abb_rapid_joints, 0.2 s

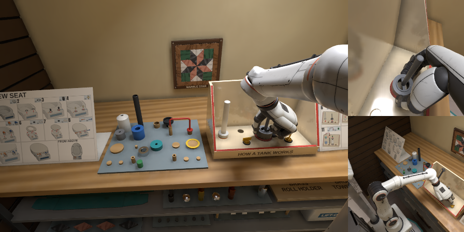R joints 5 -4 118 -57 66 98, 551 -151 67, 30 7 -95, -9 -99 -10, 52, tips 19 30 176, 34 103 178, 9 103 177, -15 60 80, -31 60 72. Torso joints 357. Base. Camera -14 215 531, 84 1 -54, -2 -100 -5
MoveAbsJ [4.8,-3.8,118.0,-56.9,66.4,98.0], vmax, fine, tool0;
g_MoveTo 51.7;
Set_thumb [18.9,30.1,176.3];
Set_index [33.8,103.5,178.0];
Set_middle [8.9,102.6,177.5];
Set_ring [-14.5,59.9,80.0];
Set_little [-31.2,59.5,72.1];
Set_torso [356.8];
Set_base [0.0,0.0,0.0];

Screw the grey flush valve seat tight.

MoveAbsJ [0.8,5.1,108.2,-62.7,87.2,111.7], vmax, fine, tool0;
g_MoveTo 37.0;
Set_thumb [23.8,39.7,174.8];
Set_index [33.0,98.5,177.0];
Set_middle [9.0,97.0,175.9];
Set_ring [-14.7,60.9,79.5];
Set_little [-30.1,58.6,72.3];
Set_base [0.2,0.1,0.0];
